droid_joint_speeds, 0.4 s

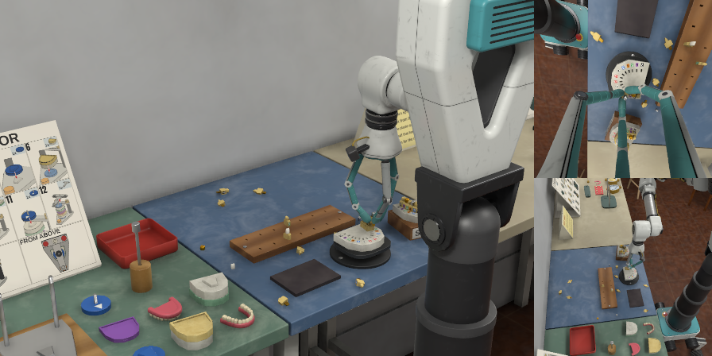R joints 68 53 -109 135 51 -77 109, 369 -165 83, 5 -2 -100, 94 -34 6, 6, tips 0 -4 198, 11 5 200, -12 5 200. Torso joints 516. Base. Camera -753 878 869, 74 -52 -42, -58 -82 -1

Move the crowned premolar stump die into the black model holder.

[-0.01, -0.03, 0.00, -0.04, 0.00, -0.01, 0.02, 1.00, 0.000, 0.000, 0.000, 0.000, 0.000, 0.000, 0.000, 0.000, 0.000, 0.000, 0.000, 0.000, 0.000]
